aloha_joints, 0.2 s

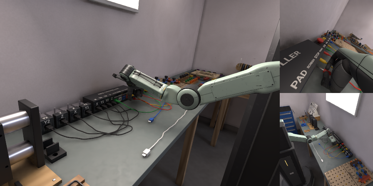R joints 84 52 52 -45 -96 89, 1 -738 22, -12 -16 -98, -99 -2 13, 0, tips 23 42 129, 24 68 131, 8 54 75, -14 52 68. Torso joints 468. Base. Camera 831 -130 425, -78 -53 -33, -58 81 9
[1.469, 0.908, 0.908, -0.786, -1.677, 1.546, 0.00, 0.023, 0.042, 0.129, 0.024, 0.068, 0.131, 0.008, 0.054, 0.075, -0.014, 0.052, 0.068, 0.468, 0.000, 0.000, 0.000]

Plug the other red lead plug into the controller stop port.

[1.500, 0.931, 0.905, -0.691, -1.705, 1.536, 0.00, 0.023, 0.048, 0.126, 0.025, 0.063, 0.128, 0.008, 0.054, 0.075, -0.014, 0.052, 0.068, 0.468, 0.000, 0.000, 0.000]
